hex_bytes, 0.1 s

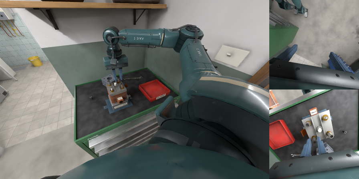R -92 290 421, 0 100 0, -94 0 -35, 20. L -521 188 -157, 0 100 0, -70 0 -72, 110. Base. Head -46 42. Camera 463, 0 67 75, 100 0 0

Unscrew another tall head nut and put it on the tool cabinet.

8018017FA8027FBAD3D06800800800800800800000800800800800800
